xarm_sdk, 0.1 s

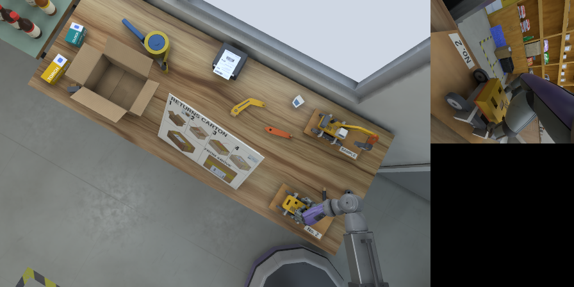R 497 386 90, 11 55 -83, -98 18 -1, 41, tips 15 6 122, 15 88 122, 6 36 86, -8 31 78, -18 32 70. Base. Camera 479 757 1416, 10 4 -99, 40 -92 1
arm.set_servo_cartesian([496.8, 386.3, 90.0, -179.6, 34.2, -100.2])
arm.set_gripper_position(377)
arm.move_thumb(15.0, 6.1, 121.8)
arm.move_index(15.4, 88.3, 122.2)
arm.move_middle(6.3, 36.5, 86.4)
arm.move_ring(-8.5, 31.2, 77.7)
arm.move_little(-18.3, 32.2, 69.8)
base.move(0.0, 0.0, 0.0)

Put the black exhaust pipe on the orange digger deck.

arm.set_servo_cartesian([495.9, 383.3, 94.9, -179.6, 34.2, -100.3])
arm.set_gripper_position(379)
arm.move_thumb(14.9, 5.5, 122.1)
arm.move_index(15.3, 89.2, 122.5)
arm.move_middle(6.3, 36.6, 86.6)
arm.move_ring(-8.5, 31.1, 77.4)
arm.move_little(-18.2, 32.0, 71.0)
base.move(0.1, -0.2, 0.0)
